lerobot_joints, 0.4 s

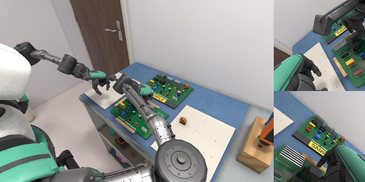R joints 101 40 -87 113 49 -80 77, 567 -68 56, 4 0 -100, 100 -1 4, 14, tips 15 28 124, 16 69 125, 7 44 65, -10 41 57, -22 40 52. L joints 119 53 -92 136 66 -86 84, 456 103 116, -1 0 -100, -100 -1 1, 17, tips 15 -25 124, 15 -70 125, 7 -43 74, -10 -40 66, -21 -39 60. Torso joints 135. Base. Camera 216 -425 551, 51 57 -64, 69 -72 -10
{"right_j1.pos": 101.3, "right_j2.pos": 40.3, "right_j3.pos": -87.1, "right_j4.pos": 113.4, "right_j5.pos": 48.6, "right_j6.pos": -80.5, "right_j7.pos": 76.5, "right_grip.pos": 14, "right_thumb_x.pos": 14.7, "right_thumb_y.pos": 28.3, "right_thumb_z.pos": 123.8, "right_index_x.pos": 15.7, "right_index_y.pos": 69.5, "right_index_z.pos": 125.1, "right_middle_x.pos": 6.6, "right_middle_y.pos": 44.2, "right_middle_z.pos": 64.9, "right_ring_x.pos": -9.9, "right_ring_y.pos": 41.4, "right_ring_z.pos": 57.2, "right_little_x.pos": -22.0, "right_little_y.pos": 40.4, "right_little_z.pos": 52.0, "left_j1.pos": 119.3, "left_j2.pos": 53.4, "left_j3.pos": -91.8, "left_j4.pos": 135.9, "left_j5.pos": 65.7, "left_j6.pos": -86.3, "left_j7.pos": 83.9, "left_grip.pos": 18, "left_thumb_x.pos": 15.1, "left_thumb_y.pos": -24.5, "left_thumb_z.pos": 124.1, "left_index_x.pos": 14.8, "left_index_y.pos": -69.7, "left_index_z.pos": 125.4, "left_middle_x.pos": 6.6, "left_middle_y.pos": -43.5, "left_middle_z.pos": 74.2, "left_ring_x.pos": -10.1, "left_ring_y.pos": -40.4, "left_ring_z.pos": 65.7, "left_little_x.pos": -21.1, "left_little_y.pos": -39.2, "left_little_z.pos": 59.5, "t1.pos": 135.2, "forward.pos": 0.0, "left.pos": 0.0, "turn_left.pos": 0.0}

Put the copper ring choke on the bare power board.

{"right_j1.pos": 103.4, "right_j2.pos": 54.2, "right_j3.pos": -84.1, "right_j4.pos": 114.3, "right_j5.pos": 56.7, "right_j6.pos": -75.6, "right_j7.pos": 63.2, "right_grip.pos": 22, "right_thumb_x.pos": 14.8, "right_thumb_y.pos": 21.6, "right_thumb_z.pos": 123.8, "right_index_x.pos": 14.7, "right_index_y.pos": 71.5, "right_index_z.pos": 125.2, "right_middle_x.pos": 6.6, "right_middle_y.pos": 43.6, "right_middle_z.pos": 73.6, "right_ring_x.pos": -9.9, "right_ring_y.pos": 40.2, "right_ring_z.pos": 63.1, "right_little_x.pos": -21.4, "right_little_y.pos": 39.1, "right_little_z.pos": 57.4, "left_j1.pos": 119.2, "left_j2.pos": 53.4, "left_j3.pos": -91.9, "left_j4.pos": 135.9, "left_j5.pos": 65.5, "left_j6.pos": -86.2, "left_j7.pos": 83.9, "left_grip.pos": 17, "left_thumb_x.pos": 15.3, "left_thumb_y.pos": -24.8, "left_thumb_z.pos": 124.3, "left_index_x.pos": 14.7, "left_index_y.pos": -69.5, "left_index_z.pos": 125.4, "left_middle_x.pos": 6.6, "left_middle_y.pos": -43.6, "left_middle_z.pos": 74.5, "left_ring_x.pos": -10.1, "left_ring_y.pos": -40.3, "left_ring_z.pos": 65.8, "left_little_x.pos": -20.8, "left_little_y.pos": -39.3, "left_little_z.pos": 59.2, "t1.pos": 135.5, "forward.pos": 0.0, "left.pos": 0.0, "turn_left.pos": 0.0}
